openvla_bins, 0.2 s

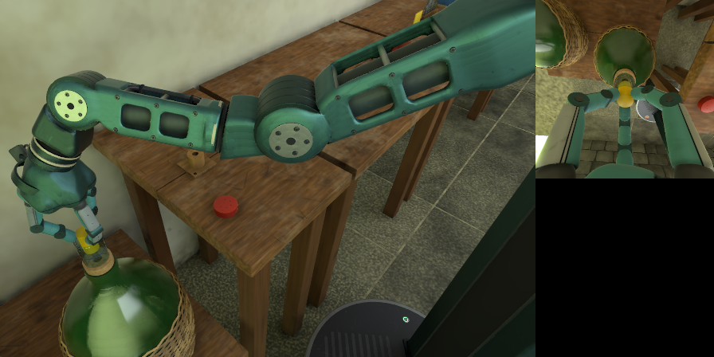R -304 87 594, -3 72 69, 91 -27 33, 21, tips 0 -18 152, 17 10 152, -17 10 152. Base. Camera 593, 3 -73 -69

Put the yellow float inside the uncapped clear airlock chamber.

128 128 128 128 128 128 39 128 127 128 130 129 128 127 129 128 128 128 128
